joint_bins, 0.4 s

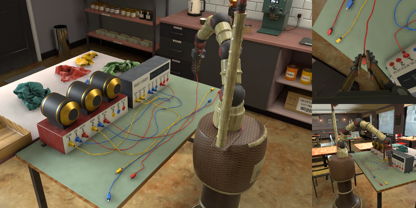R joints 45 29 27 70 2 45 -9, 553 -506 175, 13 -10 -99, 60 80 0, 13. Torso joints 307. Base. Camera -507 1333 1135, 53 -68 -51, -78 -62 1

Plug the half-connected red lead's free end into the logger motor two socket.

109 147 124 111 136 131 85 0 128 128 128 128
